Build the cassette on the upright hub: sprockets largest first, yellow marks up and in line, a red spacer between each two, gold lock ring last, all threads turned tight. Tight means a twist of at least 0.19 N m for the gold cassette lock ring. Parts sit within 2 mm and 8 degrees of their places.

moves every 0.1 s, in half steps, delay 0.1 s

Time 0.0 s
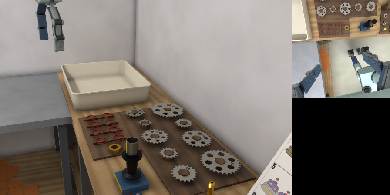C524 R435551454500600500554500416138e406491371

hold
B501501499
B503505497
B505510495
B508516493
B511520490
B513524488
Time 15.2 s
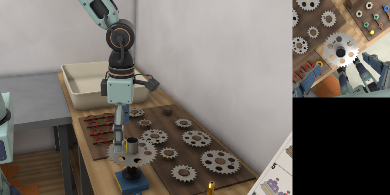C524 R488603418501600501496501400138e429469414

R488504590500512502500
R487520594500510502500
R489526594500510500500
R489532592502510500500
R488536590502510500500
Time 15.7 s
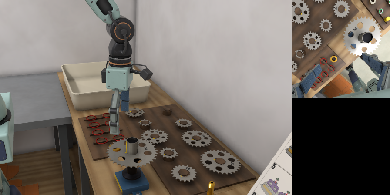C524 R485606440500600499487499401138e429470423

R487542585502512500500
R490546582502512499500
R491556576502510499500
R492566566502510500500
R494566550502510500500
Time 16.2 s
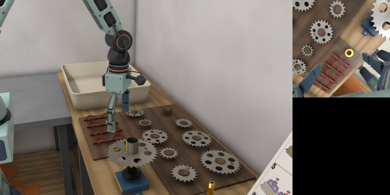C524 R482618463500600500477500403138e438477437

R498552526
R498530508502502499500
R500512502
hold
R500498498500500500500
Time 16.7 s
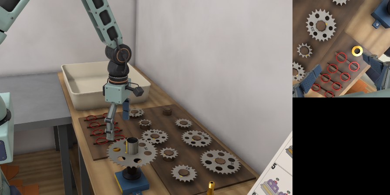C524 R481630471500600500472500404138e444484445

R500498498
hold
R500502500500500500460
R500504500500500500460
R500504500500500500460
R500504500500500500460
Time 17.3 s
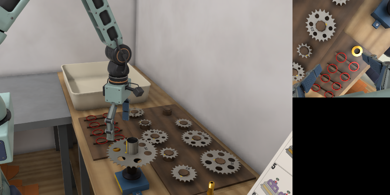C524 R481630470500600500472500404132e444484445

R500504498500500500460
R502504499500500500460
R500506500500500500460
R500506500500500500472
R500506500
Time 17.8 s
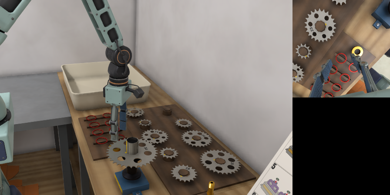C524 R482631470500600500472500404063e445485446

R502510500
R500512500
hold
hold
hold
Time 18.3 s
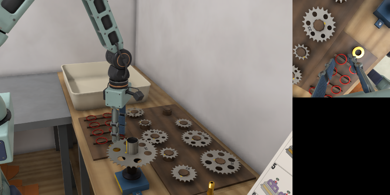C524 R482634470500600500472500404049e446486447

R500500500500500500486
hold
hold
hold
hold
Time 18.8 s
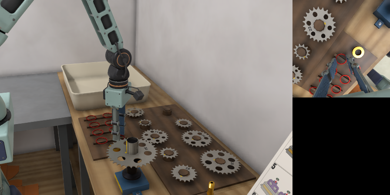C524 R482633470500600500472500404035e446486447

hold
R500496500
R500486498
R502464490499496498500
R506436477499488496500
